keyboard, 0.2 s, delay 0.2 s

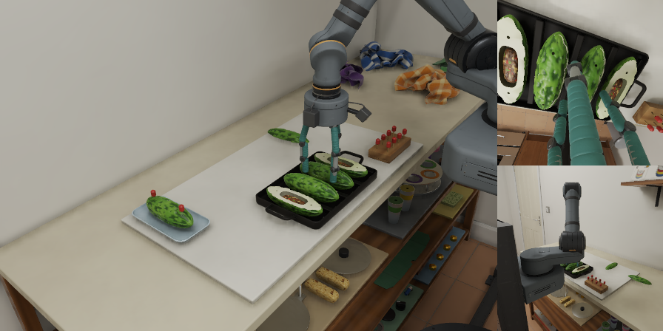R 153 605 995, 0 100 1, -32 -1 95, 78. Base. Camera 671, -3 51 86, 100 6 0

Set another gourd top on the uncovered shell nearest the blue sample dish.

> a6 r19 w23
